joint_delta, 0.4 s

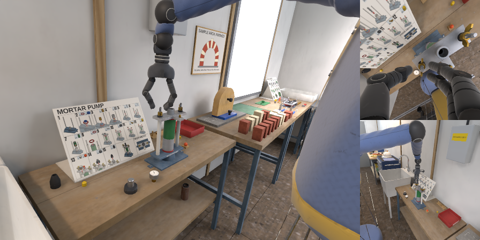R joints 112 34 -125 106 -64 11 -71, 754 -203 296, 0 0 -100, -64 -77 0, 35, tips 0 -29 177, 15 29 178, -15 28 178. Torso joints 809. Base. Camera 149 402 528, 59 -74 -33, -76 -65 9

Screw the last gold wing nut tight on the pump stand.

R481498496495511484487484t500509499i500492499m500492499
